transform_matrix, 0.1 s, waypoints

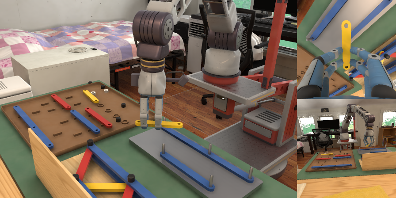R 933 258 118, 0 -1 -100, 67 74 -1, 15, tips 18 -15 147, 18 16 146, -18 15 146, -18 -16 146. Base. Camera 1381 802 508, -57 -71 -42, -78 62 1
matrix: -0.743 0.669 0.000 0.933 0.669 0.743 -0.007 0.258 -0.005 -0.005 -1.000 0.118; gripper: 0.015; thumb: 0.018 -0.015 0.147; index: 0.018 0.016 0.146; middle: -0.018 0.015 0.146; ring: -0.018 -0.016 0.146
base: 0.000 0.000 0.000

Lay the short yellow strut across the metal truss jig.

matrix: -0.802 0.598 -0.001 0.920 0.598 0.802 -0.001 0.312 0.000 -0.001 -1.000 0.118; gripper: 0.000; thumb: 0.018 -0.003 0.142; index: 0.018 -0.001 0.140; middle: -0.018 -0.001 0.140; ring: -0.018 -0.001 0.140
